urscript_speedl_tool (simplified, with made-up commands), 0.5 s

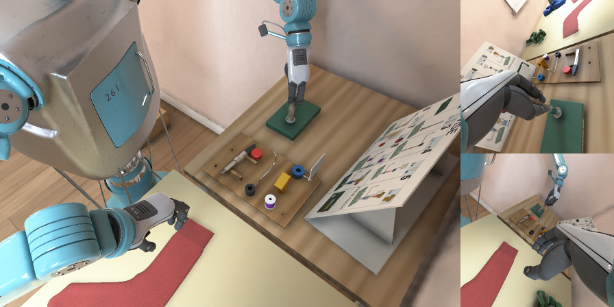R -156 531 231, 0 100 0, 65 0 76, 41, tips 15 19 124, 24 74 126, 6 75 125. L 130 608 643, 0 100 0, -8 0 100, 3, tips 16 -37 124, 24 -54 125, 6 -54 125. Base. Camera 1507, -5 79 60, 100 7 0

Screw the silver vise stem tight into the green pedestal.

right: speedl(in_tool([0.000, 0.000, 0.000, 0.00, 0.00, 0.00]), a=5)
right: rq_move(147)
right: set_thumb([0.000, 0.000, 0.000])
right: set_index([0.000, 0.000, 0.000])
right: set_middle([0.000, 0.000, 0.000])
left: speedl(in_tool([-0.001, 0.000, 0.000, -0.01, 0.00, 1.91]), a=5)
left: rq_move(255)
left: set_thumb([0.002, -0.008, -0.002])
left: set_index([0.000, 0.005, 0.000])
left: set_middle([0.000, 0.003, -0.001])
set_base([0.000, 0.000, 0.000])
